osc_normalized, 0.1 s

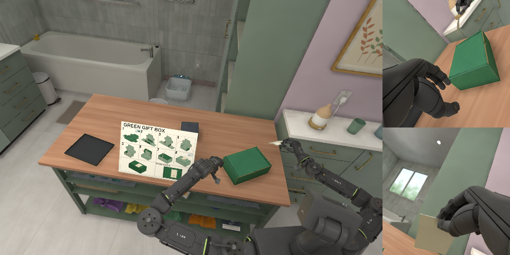R 624 -237 194, 76 43 -49, 54 -1 84, 0, tips 12 34 104, 20 42 105, 5 45 105, -9 36 47, -18 35 43. L 485 170 166, 19 -19 -96, -69 67 -27, 33, tips 13 -18 104, 18 -63 105, 3 -63 105, -11 -61 102, -23 -63 92. Base. Camera -125 431 1074, 71 -12 -70, -9 -99 8

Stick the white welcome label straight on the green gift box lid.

[-0.028, 0.126, -0.005, 0.000, 0.001, 0.058, 1.00, 0.000, 0.000, 0.000, 0.000, 0.000, 0.000, 0.000, 0.000, 0.000, 0.000, 0.000, 0.000, 0.000, 0.000, 0.000, 0.062, -0.081, -0.008, -0.006, 0.000, -0.009, 0.33, 0.000, 0.000, 0.000, 0.000, -0.015, -0.001, -0.003, -0.011, -0.002, 0.000, 0.000, 0.000, 0.000, 0.000, 0.000, 0.000, -0.002, 0.000]
